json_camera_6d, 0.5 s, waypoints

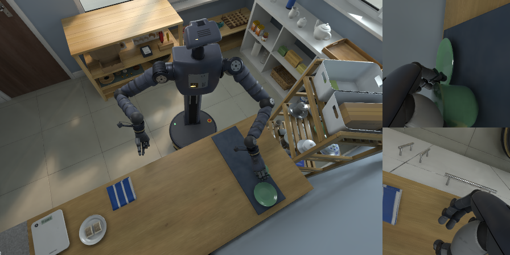R -305 156 1097, 10 99 -13, -5 14 99, 24, tips 15 27 124, 24 66 125, 6 66 126, -10 40 66, -22 39 59. L 440 271 1155, 59 49 64, 12 -84 53, 96, tips 15 9 124, 21 -102 125, 3 -103 125, -13 -103 121, -27 -100 104. Base. Camera 1201, 1 -45 -89
{"right": {"position": [-0.305, 0.156, 1.097], "rotation": [-0.993, 0.098, -0.061, -0.048, 0.136, 0.990], "gripper": 0.024, "thumb": [0.015, 0.027, 0.124], "index": [0.024, 0.066, 0.125], "middle": [0.006, 0.066, 0.126], "ring": [-0.010, 0.040, 0.066], "little": [-0.022, 0.039, 0.059]}, "left": {"position": [0.440, 0.271, 1.155], "rotation": [-0.797, 0.238, 0.555, 0.118, -0.841, 0.529], "gripper": 0.096, "thumb": [0.015, 0.009, 0.124], "index": [0.021, -0.102, 0.125], "middle": [0.003, -0.103, 0.125], "ring": [-0.013, -0.103, 0.121], "little": [-0.027, -0.100, 0.104]}, "base": [0.000, 0.000, 0.000]}

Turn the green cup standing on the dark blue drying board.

{"right": {"position": [-0.305, 0.156, 1.097], "rotation": [-0.993, 0.098, -0.061, -0.048, 0.136, 0.990], "gripper": 0.024, "thumb": [0.015, 0.028, 0.124], "index": [0.024, 0.066, 0.125], "middle": [0.006, 0.067, 0.126], "ring": [-0.010, 0.040, 0.066], "little": [-0.021, 0.039, 0.059]}, "left": {"position": [0.440, 0.271, 1.154], "rotation": [-0.798, 0.237, 0.554, 0.119, -0.840, 0.529], "gripper": 0.088, "thumb": [0.015, 0.004, 0.124], "index": [0.021, -0.099, 0.125], "middle": [0.004, -0.098, 0.125], "ring": [-0.013, -0.097, 0.121], "little": [-0.027, -0.095, 0.106]}, "base": [0.000, 0.000, 0.000]}
